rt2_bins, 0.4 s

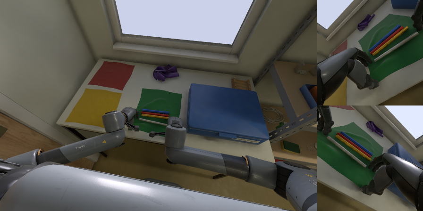R 413 -1 820, -1 0 -100, 100 -2 -1, 58, tips 17 10 124, 27 84 125, 6 84 125, -16 84 121. L 426 206 820, -3 0 -100, -100 2 3, 57, tips 17 -10 124, 27 -83 125, 6 -84 125, -16 -84 121. Base. Head 10 56. Camera 120 12 1478, 55 10 -83, 17 -99 0

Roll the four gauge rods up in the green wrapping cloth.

0 128 128 126 128 128 128 100 128 128 128 128 128 128 128 128 128 128 128 128 128 128 126 128 128 128 103 128 128 128 128 128 128 128 128 128 128 128 128 128 128 128 128 128
